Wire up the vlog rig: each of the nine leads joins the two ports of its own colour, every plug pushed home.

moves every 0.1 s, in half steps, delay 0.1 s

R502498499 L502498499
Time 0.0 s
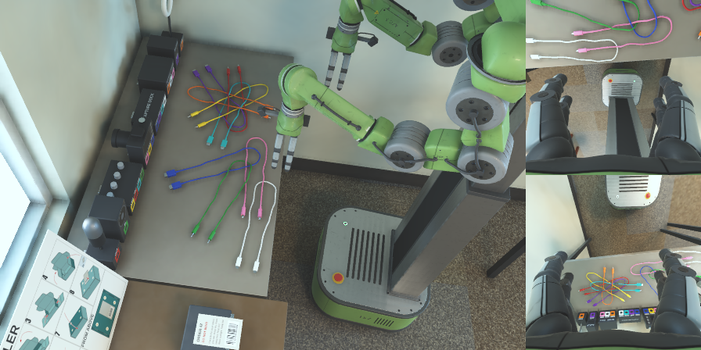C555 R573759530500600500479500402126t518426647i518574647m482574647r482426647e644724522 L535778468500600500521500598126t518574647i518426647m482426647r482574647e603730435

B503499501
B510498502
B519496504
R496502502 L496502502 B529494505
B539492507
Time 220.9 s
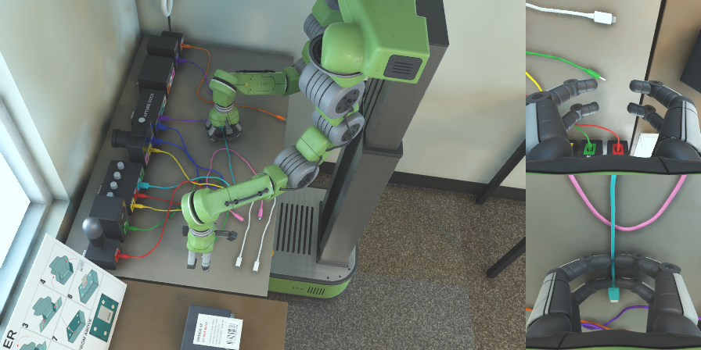C555 R489835519500600500404500472001t518491631i518508631m482509631r482491631e559786549 L480816400500600500489500401040t518528631i518472631m482472630r482528630e541772445

Rt500504500i500495500m500501500r500499500
Rt500505500i500494500
Rt500504497i500493496m500493496r500507496
Rt500512491i500481486m500480487r500520487
R503496503t500520483i500471473m500471476r500529476
R503484503t500521482i500469472m500470474r500530474
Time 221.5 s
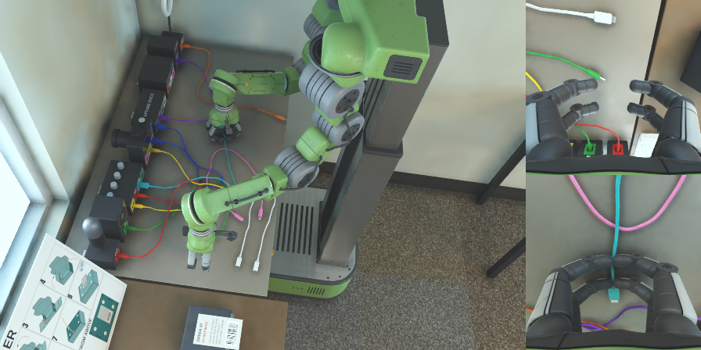C555 R489835519500600500404500472000t518494630i518506630m482507629r482492629e559786549 L480816400500600500489500401040t518528631i518472631m482472630r482528630e541772445

R497464503500494500500t500518485i500472476m500473478r500527478
R490448507500484500500t501515489i500476482m500476482r500524482
R471440518501464502500t501513491i500479485m500479485r500521485
R451444527499442503500t501511492i500482487m500482488r500518488
R435458536499424503500t500509494i500485490m500485491r500515491
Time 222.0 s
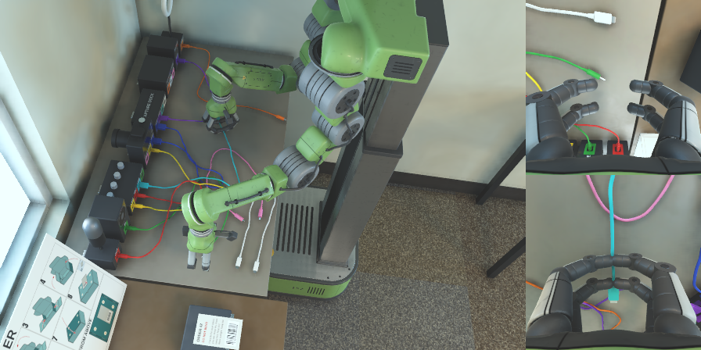C555 R485824521499600500410499456000t518494630i518505630m482507629r482492629e555786548 L480816400500600500489500401040t518528631i518472631m482472630r482528630e541772445

R427474542499412503500t500506496i500489494m500489494r500511494
R424488545499408503500t500504497i500493496m500493496r500508496
R422498546499410503500t500503498i500495497m500495497r500506497
R427506543499422503500m500494497
R436514537499438503500
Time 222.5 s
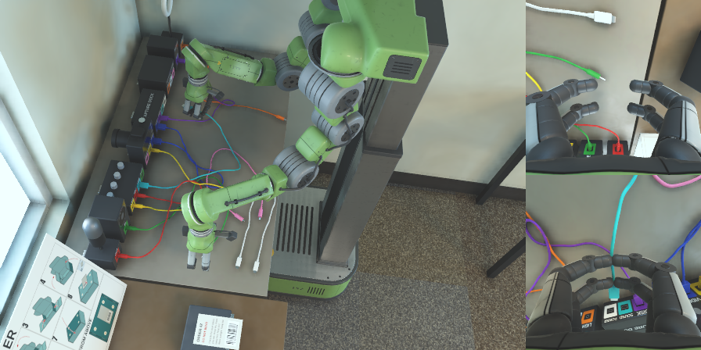C555 R464820533499600497471497404000t518493631i518505630m482508631r482492630e537781547 L480816400500600500489500401040t518528631i518472631m482472630r482528630e541772445

R456528524499460503500t500505497i500493496m500492496r500507496
R477538512501482502500r500508496
R495534504501494502500i500492495m500491495r500509495
R503524501t500506496i500491494m500490494
R503510501t500507496i500490494m500489494r500510494
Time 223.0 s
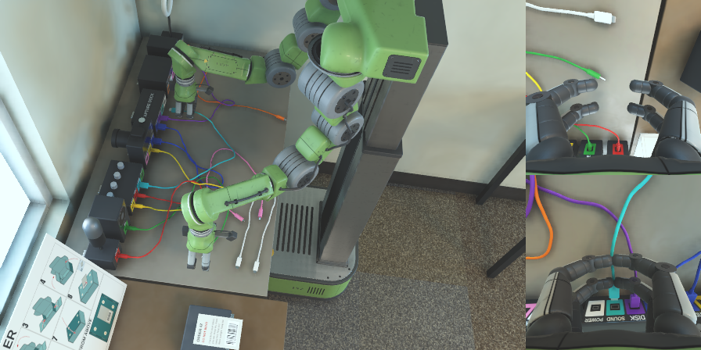C555 R458828536500600497489497401000t518493631i518505630m482508631r482492631e533780548 L480816400500600500489500401040t518528631i518472631m482472630r482528630e541772445

Rm500488493r500511493
Rt500508495i500489493r500512493
Ri500488492m500487492r500513492
Rt500508494i500487491m500486491
R494498501t500509494i500486491r500514491
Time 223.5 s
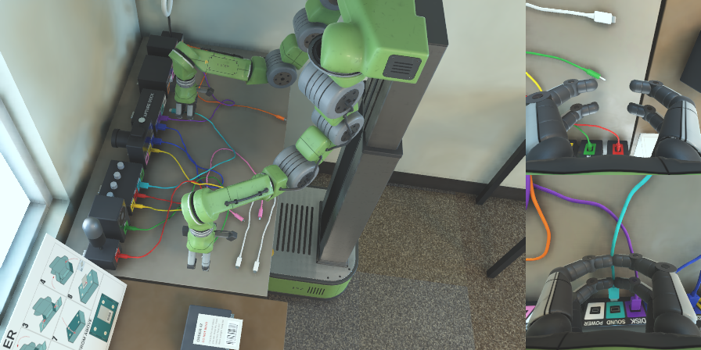C555 R458829536499600497489497401000t518494630i518505630m482507631r482492631e533781548 L480816400500600500489500401040t518528631i518472631m482472630r482528630e541772445

R486498502499500498500m500485490r500515490
R481496502t500510493i500485490m500484490r500516490
R481498502t500508495i500487492m500487492r500513492
R483498501t500506497i500491495m500491495r500509495
R486498502500500500500t500503498i500495497m500494497r500506497
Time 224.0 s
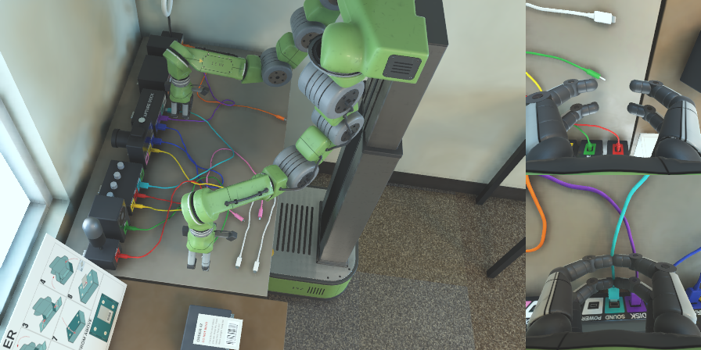C555 R453828536500600496489497401000t518494631i518505630m482507631r482492630e529779547 L480816400500600500489500401040t518528631i518472631m482472630r482528630e541772445

R488498503
R488498503i500494497
R488498503t500504497i500493496m500493496r500507496
R486496504t500505497i500492496m500492496r500508496
R484494503t500506496i500492495m500491495r500509495
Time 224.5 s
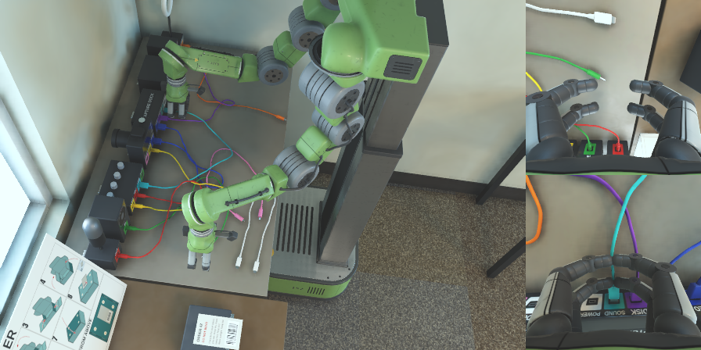C555 R451828536501600496489496401000t518493631i518505631m482507631r482492631e526777547 L481816400499600500489500401040t518528631i518472631m482472630r482528630e541772445

R482494504i500491494m500490494r500510494
R480494505t500507496i500490494
R476494506t500507495i500489493m500489493r500511493
Rt500508495m500488493r500512493
Ri500488492m500487492r500513492
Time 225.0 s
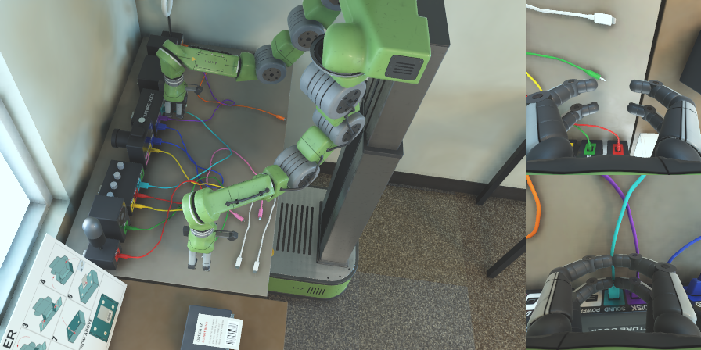C555 R449828537501600496489496401000t518493631i518505630m482507631r482492631e524776547 L481816400499600500489500401040t518528631i518472631m482472630r482528630e541772445

Rt500509494m500486491
Ri500486491m500485491r500514491
Lt500498500i500503500m500502501r500498501
R495496502t500505496i500492494m500491494r500509494 L498500501500490500500t500492500i500505500m500508501r500492501
R501496502t500496499i500503498m500501498r500499498 L497500499500478500500t500491500i500505500m500510500r500490500
R501496502t500491500i500511500m500508500r500492500 L497500497500456500500t500497500i500505500m500505500r500495500
R501492502t500490501i500512501m500509500r500491500 L498498495500438500500t500500499i500505500m500504500r500496500
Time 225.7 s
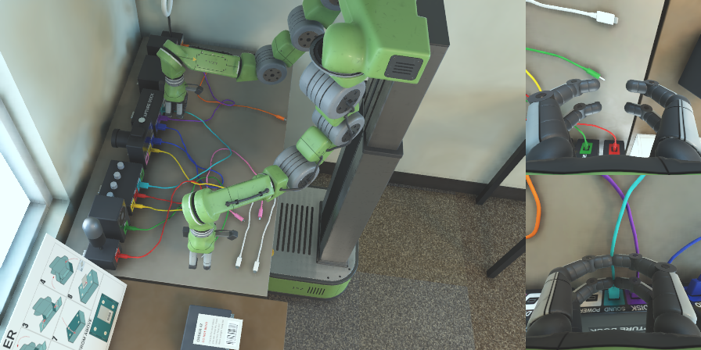C555 R449828537500600497489497401000t518493630i518505630m482508631r482492631e525777547 L480816400499600500496500400029t518521631i518476631m482478631r482522631e541772445

R501486502t500492501i500510501m500510501r500491501 L497498493500424500500t500501500i500505500m500502500r500498500
R503476501t500497500i500504500m500507500 L497498493500418500500t500498500
R509462511i500501500m500502500r500499500 L494504492500418500500t500501500i500501499
R518450525t500501500m500499500 L491510491500424500500t500497498i500506497m500507497r500493497
R536452556502500499500 L491520491500438500500t500498500i500501500m500501500r500499500
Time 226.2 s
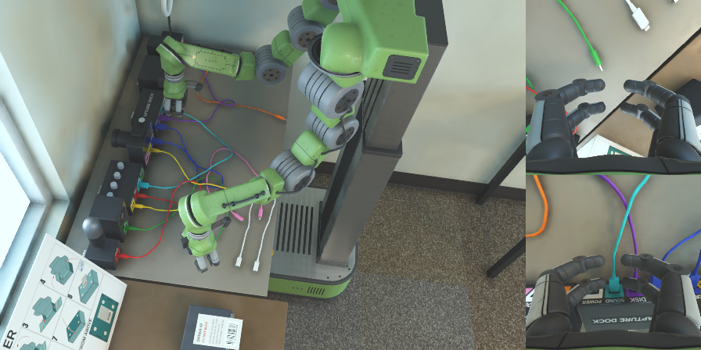C555 R450822538500600497489497401019t518483631i518517630m482518631r482482631e525777548 L478817398500600500563500422023t518521630i518482630m482482631r482518631e538775442

R552464586r500501500 L495524494500458500500t500497499i500504499m500504498r500496498
R563480607502500499500 L498522496501478502500t500499501i500498501m500497501r500503501
R570492618502500499500 L502514499i500498501
R574498620504500498500 L503506501
R574500620
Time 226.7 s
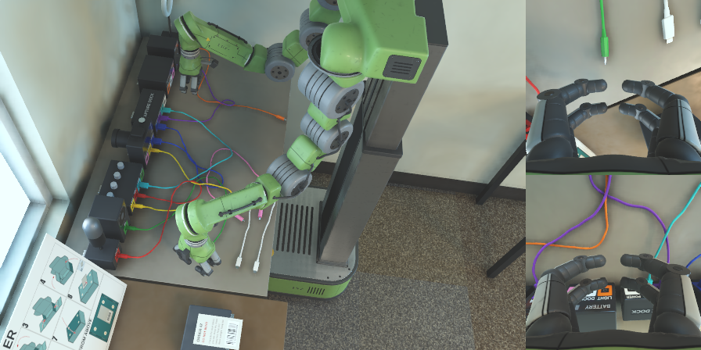C555 R464816562500600498489498401018t518483631i518517631m482517631r482483631e538780555 L477822396499600501581501442019t518518630i518483630m482483630r482517630e537777442

R570502618504500500500
R566502609
R553500584
R538500555
R521500528
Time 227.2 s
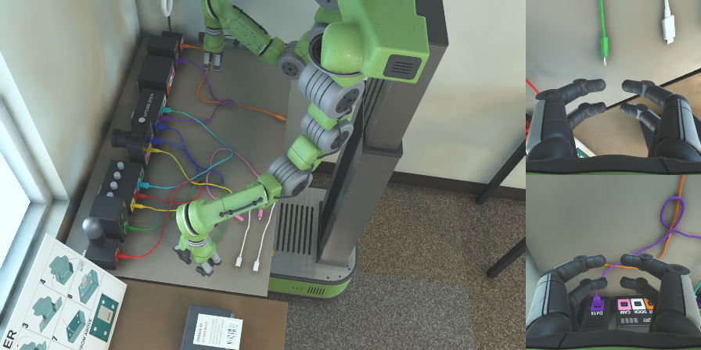C555 R478816586499600499489499401018t518483631i518517631m482517631r482483631e546781559 L477822396499600500581501441019t518518630i518482630m482482630r482518630e537777442

hold
R503500501502500499500
hold
hold
hold
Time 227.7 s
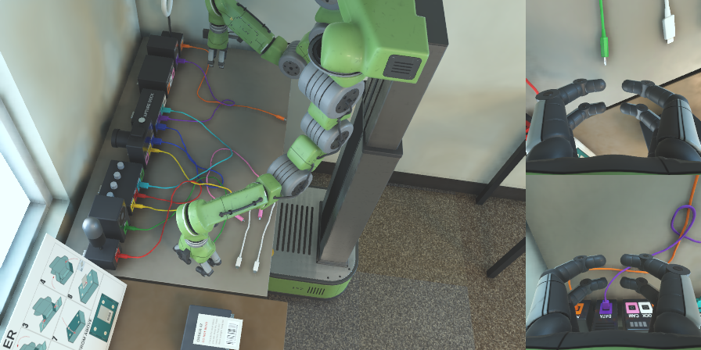C555 R481816589500600500489500401018t518483631i518517631m482517631r482483631e547781559 L477822396499600500581501441019t518518630i518482630m482482630r482518630e537777442

hold
hold
L503498501
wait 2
L501500502
B498496500
B494484500
B488469501
B484458501
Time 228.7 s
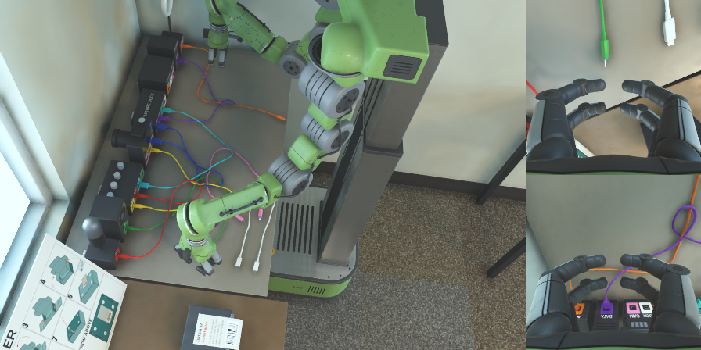C555 R482816591500600501489501401018t518483631i518517631m482517631r482483631e550781564 L479823399500600501581501441019t518518630i518482630m482482630r482518630e540777448

B483456500
B486463500
B491478500
hold
hold
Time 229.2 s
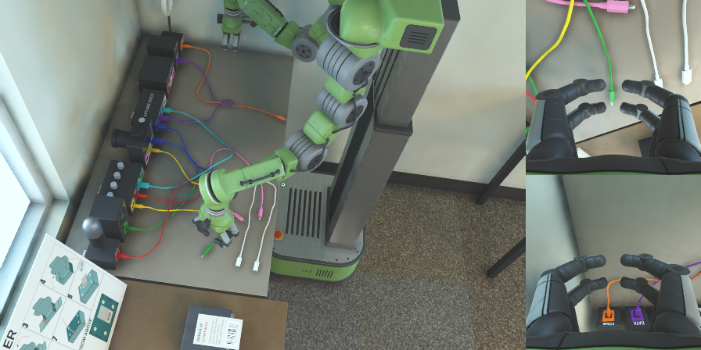C555 R492816611499600499489499401018t518483631i518517631m482517631r482483631e557781579 L489821419499600499581500441019t518518630i518482630m482482630r482518630e548778462

hold
hold
hold
hold
hold
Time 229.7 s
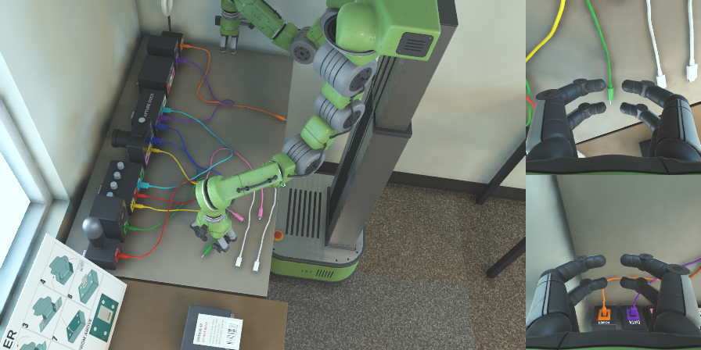C555 R491816607500600500489500401018t518483631i518517631m482517631r482483631e557781578 L487823415499600501581501442019t518518630i518482630m482482630r482518630e548778461

hold
hold
hold
L499506498500498500500
L497512499500496500500
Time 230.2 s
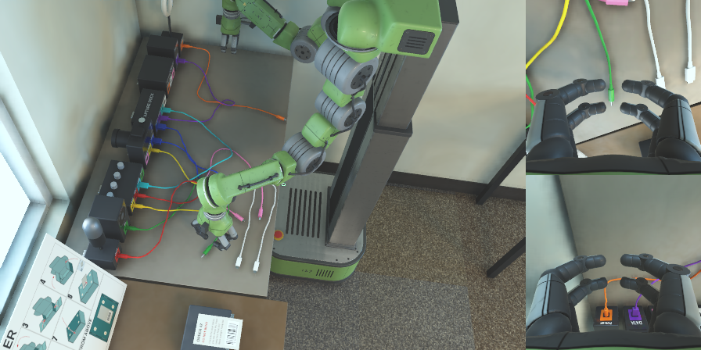C555 R491816608500600500489500401018t518483631i518517631m482517631r482483631e557781578 L488822416499600500581501441019t518518630i518482630m482482630r482518630e548778461

L494526496500496500500
L491538495499496498500
L494544496500496500500
L499544498
L502534499
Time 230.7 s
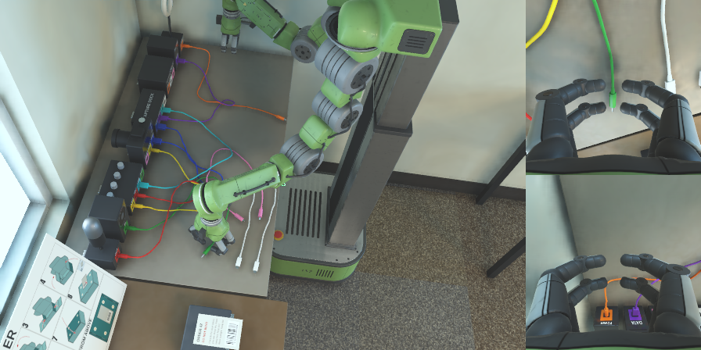C555 R491816608500600500489500401018t518483631i518517631m482517631r482483631e557781578 L486831415500600501583500444019t518518630i518482630m482482630r482518630e547779461

L503522501498500501500
hold
L501502502
hold
hold
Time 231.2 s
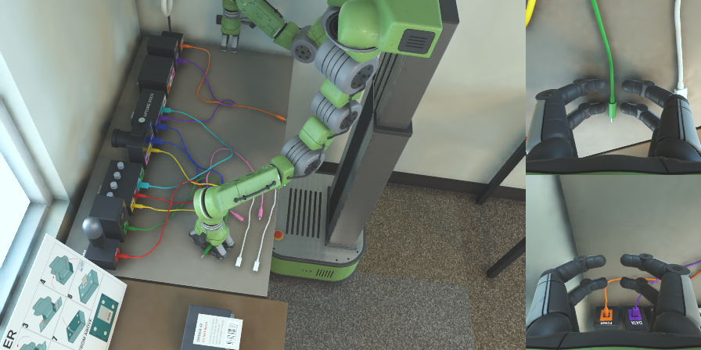C555 R491816608500600500489500401018t518483631i518517631m482517631r482483631e557781578 L486835415500600500583500445019t518518630i518483630m482482630r482518630e547780461

L503502501t500497501i500502501m500502501r500498501
L503504503t500495500i500504500m500504500r500495500
Lt500495500i500505500m500505500
Lt500496500i500505500m500505500r500495500
Li500504500m500504500r500496500
Lt500498501i500504501m500504501r500496501
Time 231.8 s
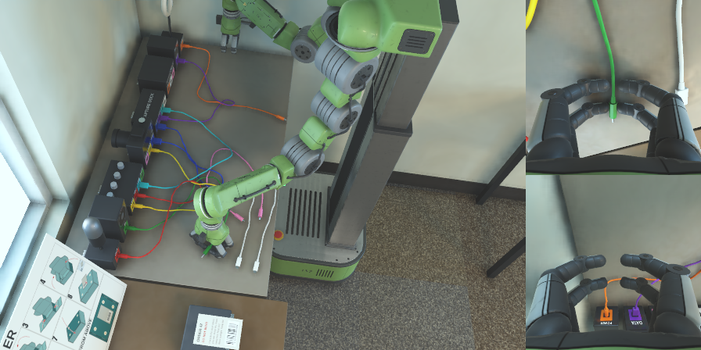C555 R491816608500600500489500401018t518483631i518517631m482517631r482483631e557781578 L486835415500600500583500445007t518512630i518488630m482487630r482513630e547780461

Lt500497500i500504500m500499500r500501500
Lt500497500i500505500r500501500
Lt500496500i500505500
hold
L504504500t500496500i500505500
Lt500496500
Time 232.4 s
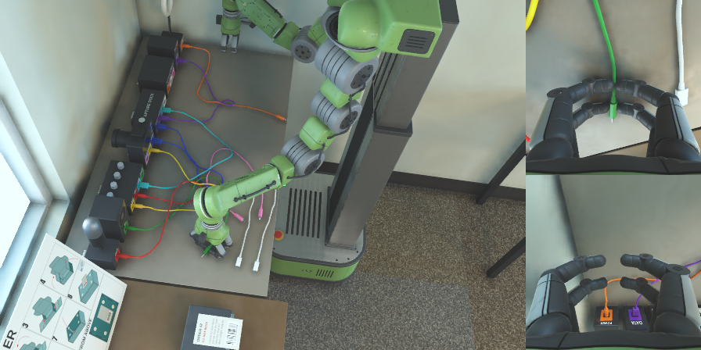C555 R491816608500600500489500401018t518483631i518517631m482517631r482483631e557781578 L486835415500600500583500445000t518508631i518492631m482486630r482513630e547780461

Lt500497498i500506497m500505498r500494498
L504504500t500489492i500519487m500519489r500481489
L504496500t500481484i500529475m500528478r500472478
L503484501t500479482i500531471m500530475r500471475
L497462508500504500500i500529473r500471476
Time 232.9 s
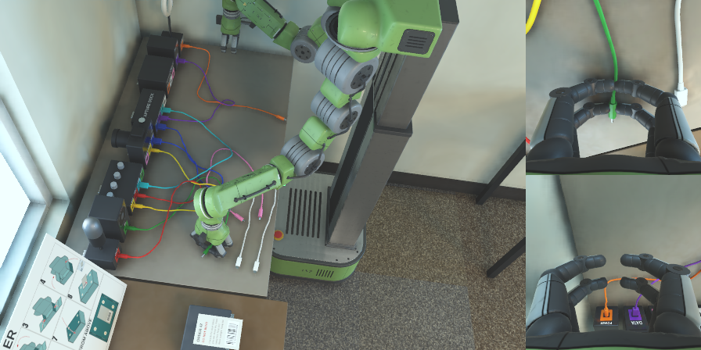C555 R491816608500600500489500401018t518483631i518517631m482517631r482483631e557781578 L486835415500600500583500444000t518505629i518496629m482489628r482510628e547780461

L490446517499510498500t500481485i500528475m500529477
L477440537498522495500
L460442557495536494500
L448458574494546492500
L441476583493550490500
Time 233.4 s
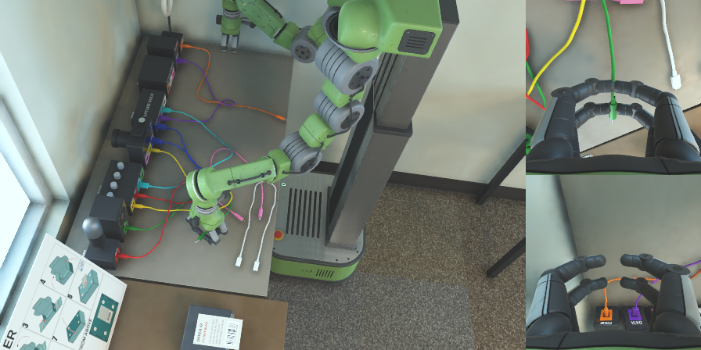C555 R491816608500600500489500401018t518483631i518517631m482517631r482483631e557781578 L480821424503600497571496430000t518505629i518496629m482490628r482510628e543776463

L438488587491554491500
L438494587490554491500
L437498585490554493500
L437498585491554495500
L436498583489554496500
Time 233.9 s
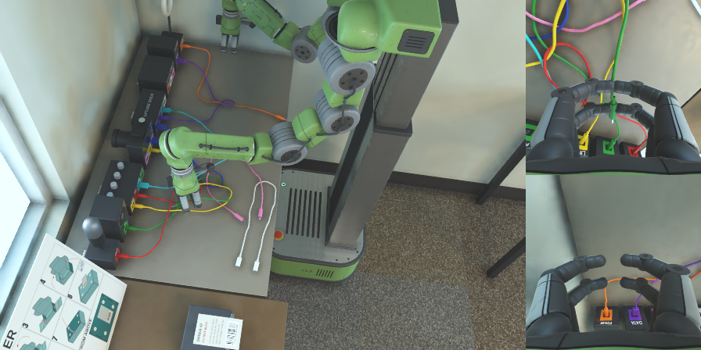C555 R491816608500600500489500401018t518483631i518517631m482517631r482483631e557781578 L465820444508599486535485408000t518505629i518496629m482490628r482510628e535773467

L436500583488552499500
L440508577489546500500
L447516568494538501500
L464530547496524502500
L481538526
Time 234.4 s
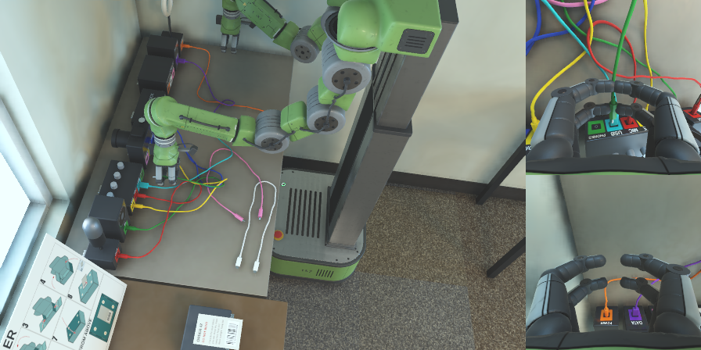C555 R491816609500600500489500401018t518483631i518517631m482517631r482483631e557781578 L448822465502597474491475404000t518505629i518496629m482490628r482510628e523771476

L495536509501502502500
L500524500
hold
L504504498
hold
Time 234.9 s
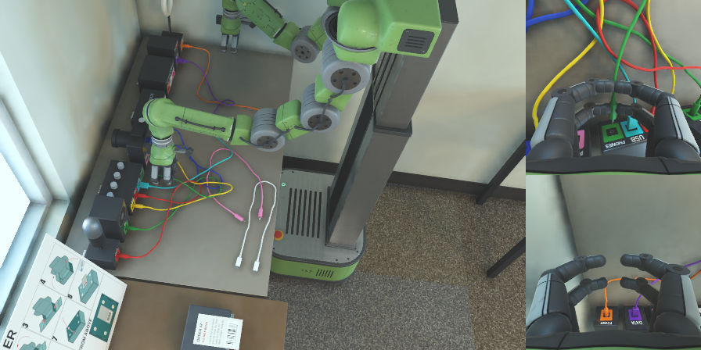C555 R491816608500600500489500401018t518483631i518517631m482517631r482483631e557781578 L447829467501597474489474404000t518505629i518496629m482490628r482510628e523772476

hold
hold
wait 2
L494498501499500503500
L487498501500500504500
L484498503500502504500
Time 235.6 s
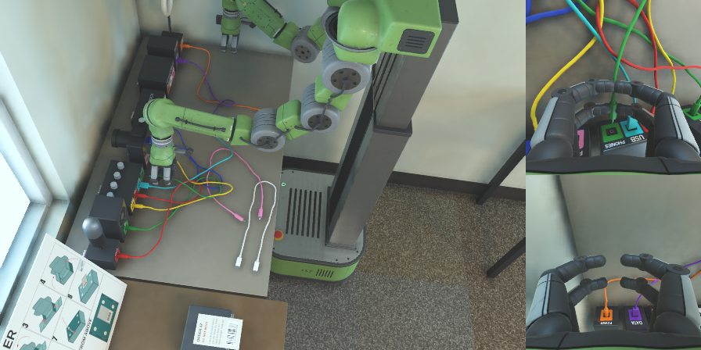C555 R491816608500600500489500401018t518483631i518517631m482517631r482483631e557781578 L445829467499597474489474404000t518505629i518496629m482490628r482510628e523772476

L484498503
L486498502501500502500
L487498501501500502500
L487498501
L487498501
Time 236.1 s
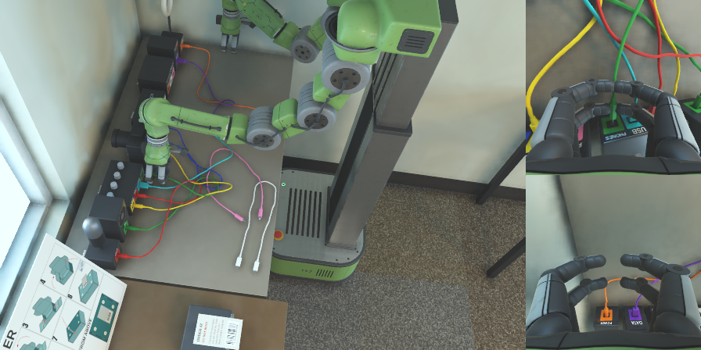C555 R491816608500600500489500401018t518483631i518517631m482517631r482483631e557781578 L441829468498597474489474404000t518505629i518496629m482490628r482510628e520770477

L489498500
L487496501
L487494501
L486494502
L486494502
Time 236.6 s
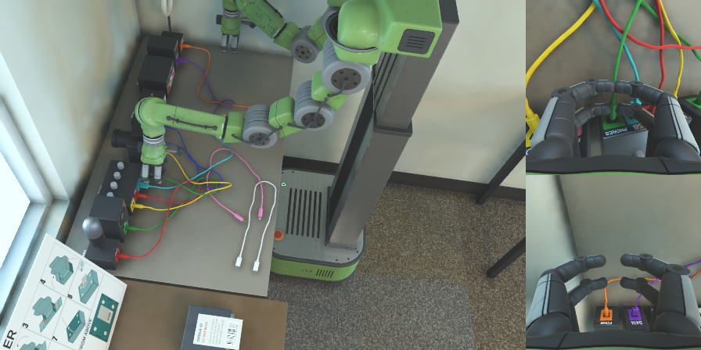C555 R491816608500600500489500401018t518483631i518517631m482517631r482483631e557781578 L439829468498597474489474404000t518505629i518496629m482490628r482510628e517769477

L483492501
L481492502
L479492503
L481492502
hold
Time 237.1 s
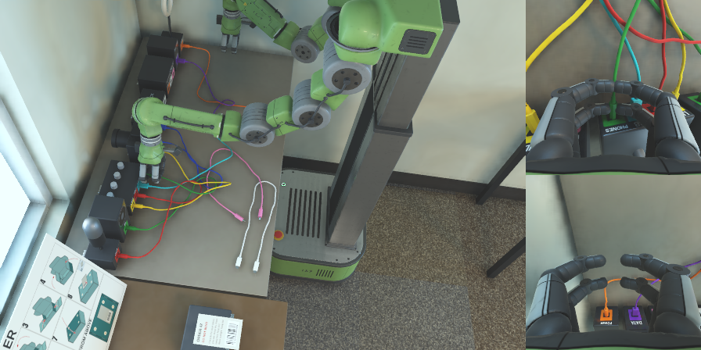C555 R491816608500600500489500401018t518483631i518517631m482517631r482483631e557781578 L437829468498597474489474404000t518505629i518496629m482490628r482510628e515768477

hold
hold
R492500493500488500500 L496492500r500471477
R485500481500474500500 L502492499t501488490i500521484m500522485r500478485
R477500462500450500500 L503492501t501501498i500503496m500507496r500493496
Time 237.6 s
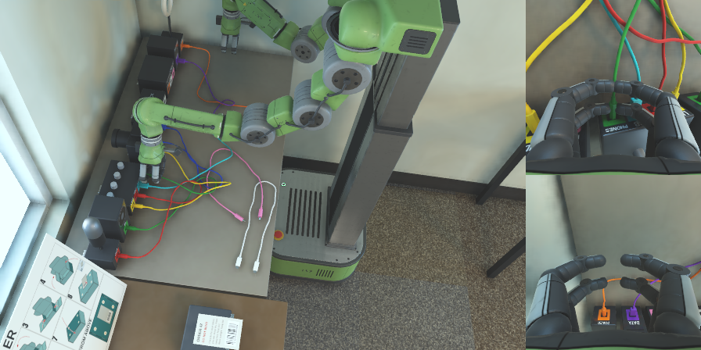C555 R490816607500600500497500400018t518483631i518517631m482517631r482483631e556780578 L437829468498597474489474404000t518505629i518496629m482490629r482510629e516768477

R473498444500430500500 L503490501t500511502i500489501m500495501r500505501
R474498433500418500500 L508482499t500512502i500486502m500493502r500507502
R483498427500412500500 L514474496t500512503i500484503m500492502r500507502
R509498428500410500500 L516462493t500505501i500492501m500495501r500504501
R536498434499410503500 L517450484502500499500t500501500i500498500m500499500r500501500
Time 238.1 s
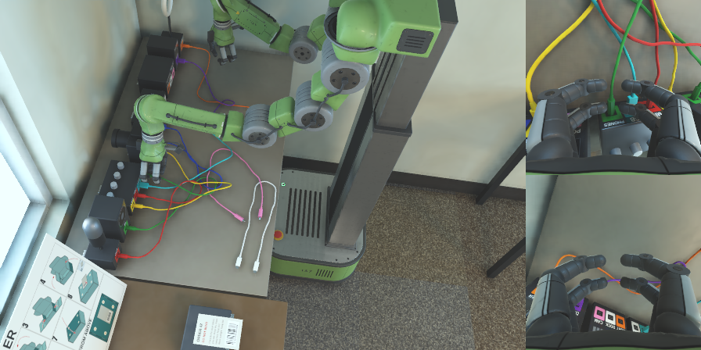C555 R485816590501600501563500423018t518483631i518517631m482517631r482483631e556779575 L439824468497597474489474404022t518519631i518481631m482482631r482518631e518769477

R556498438498412501500 L536448462506500499500t500498500i500502500
R565498440498412501500 L559458441508500499500i500502500
R570500440500412500500 L577476426510500498500
R571500438500410500500 L583490421512498497500
R570500436500410500500 L586500418512498497500
